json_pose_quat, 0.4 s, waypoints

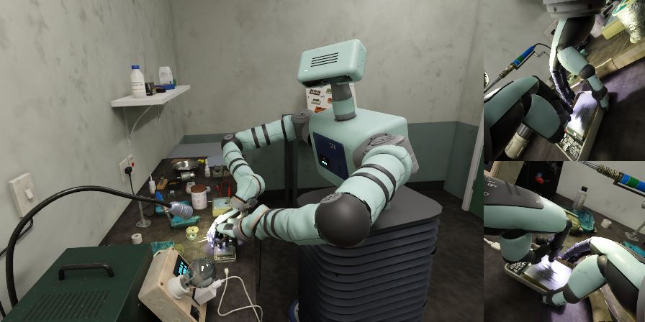R 506 22 766, 8 42 -90, 98 -19 0, 59, tips 13 4 105, 18 75 106, 4 76 105. L 519 48 774, 23 -24 -94, -66 67 -33, 0, tips 18 -37 68, 14 -45 106, 5 -37 63. Base. Camera 625 801 1303, -22 -92 -32, -97 25 -5
{"right": {"position": [0.506, 0.022, 0.766], "rotation": [0.139, -0.753, -0.620, -0.169], "gripper": 0.059, "thumb": [0.013, 0.004, 0.105], "index": [0.018, 0.075, 0.106], "middle": [0.004, 0.076, 0.105]}, "left": {"position": [0.519, 0.048, 0.774], "rotation": [0.063, -0.372, 0.913, -0.157], "gripper": 0.000, "thumb": [0.018, -0.037, 0.068], "index": [0.014, -0.045, 0.106], "middle": [0.005, -0.037, 0.063]}, "base": [0.000, 0.000, 0.000]}

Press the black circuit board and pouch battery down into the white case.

{"right": {"position": [0.506, 0.022, 0.764], "rotation": [0.140, -0.754, -0.619, -0.168], "gripper": 0.044, "thumb": [0.013, 0.020, 0.104], "index": [0.017, 0.065, 0.106], "middle": [0.004, 0.069, 0.104]}, "left": {"position": [0.528, 0.079, 0.771], "rotation": [0.063, -0.370, 0.915, -0.150], "gripper": 0.001, "index": [0.015, -0.040, 0.105]}}
